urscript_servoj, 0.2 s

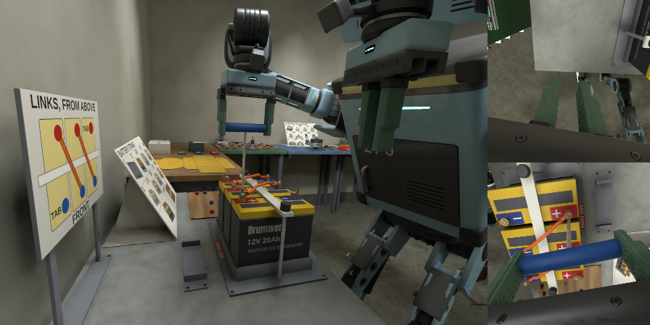R joints 133 24 -89 89 104 -98 -21, 519 -97 328, 0 -1 -100, 100 -6 0, 99. L joints 135 40 -89 105 107 -99 47, 471 176 334, -1 0 -100, -34 -94 1, 20. Torso joints 398. Base. Camera 751 364 352, -44 -88 -19, -90 44 5
servoj([2.3272, 0.4239, -1.5573, 1.5580, 1.8217, -1.7046, -0.3582]) # right
rq_move(25) # right
servoj([2.3625, 0.6999, -1.5478, 1.8394, 1.8698, -1.7194, 0.8153]) # left
rq_move(209) # left
set_torso([0.398])
set_base([0.000, 0.000, 0.0000])

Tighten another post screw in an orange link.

servoj([2.3165, 0.4244, -1.5293, 1.5638, 1.8069, -1.7236, -0.8544]) # right
rq_move(48) # right
servoj([2.3694, 0.6996, -1.5438, 1.8382, 1.8739, -1.7249, 0.8161]) # left
set_torso([0.395])
set_base([0.000, 0.000, 0.0001])
